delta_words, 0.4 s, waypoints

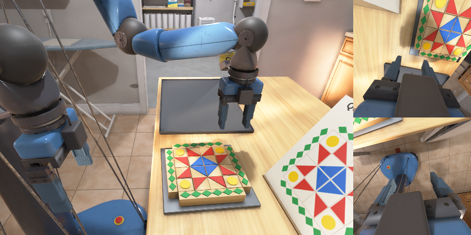R -182 298 271, 10 99 0, 2 0 -100, 94. L 158 311 488, 0 100 -1, -100 0 -9, 57. Base. Camera 406, 1 52 85, 100 -1 0

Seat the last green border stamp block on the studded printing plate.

R right 0 L right 4 down 1 away 94 tipaway 0 open 37 B500500500
